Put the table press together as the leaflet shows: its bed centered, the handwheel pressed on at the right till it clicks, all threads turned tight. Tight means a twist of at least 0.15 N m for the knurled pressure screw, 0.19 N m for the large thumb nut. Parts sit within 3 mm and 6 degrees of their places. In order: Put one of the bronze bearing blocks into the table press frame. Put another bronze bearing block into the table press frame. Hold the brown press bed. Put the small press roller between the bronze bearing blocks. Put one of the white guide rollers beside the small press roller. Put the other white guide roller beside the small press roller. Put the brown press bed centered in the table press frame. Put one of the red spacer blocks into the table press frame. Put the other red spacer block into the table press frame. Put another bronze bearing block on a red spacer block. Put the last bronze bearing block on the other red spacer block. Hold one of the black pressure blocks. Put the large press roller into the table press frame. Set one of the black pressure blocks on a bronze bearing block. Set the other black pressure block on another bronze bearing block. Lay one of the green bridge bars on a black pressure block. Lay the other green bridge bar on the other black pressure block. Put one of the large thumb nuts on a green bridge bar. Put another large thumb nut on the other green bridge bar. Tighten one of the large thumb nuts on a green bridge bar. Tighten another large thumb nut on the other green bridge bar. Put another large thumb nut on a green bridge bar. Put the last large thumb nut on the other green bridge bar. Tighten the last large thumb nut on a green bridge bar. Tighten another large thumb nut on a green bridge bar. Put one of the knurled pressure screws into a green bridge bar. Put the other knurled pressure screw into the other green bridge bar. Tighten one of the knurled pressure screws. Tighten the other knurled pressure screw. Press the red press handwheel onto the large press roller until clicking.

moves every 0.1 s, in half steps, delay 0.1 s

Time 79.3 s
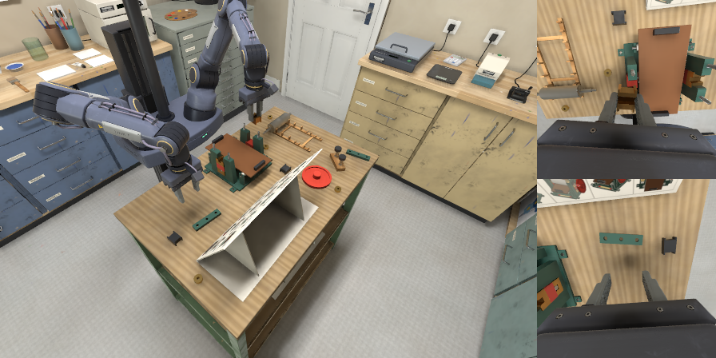C548 R440668379500600501440501420052e366597401 L490649463501600500431501428029e467573536

R460526413498498501500e488530479 L488552497498482501500
R464524420 L496536502498492501500
R467524431 L500518504
R478528453
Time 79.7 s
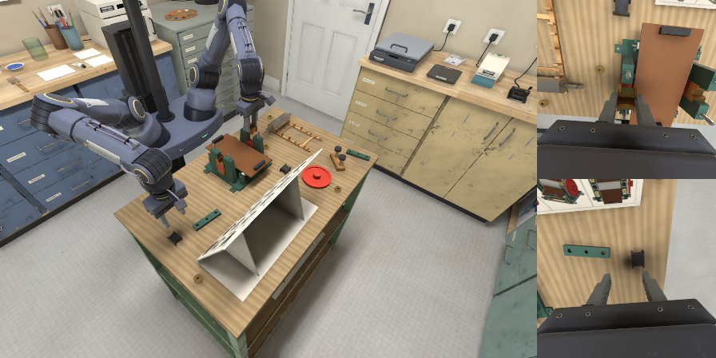C548 R432674361500600500440500420052e364603397 L488657462500600500437500422029e468574534

R490532478 L499496503500500500500
R496528495 L499496503
R499512503
hold
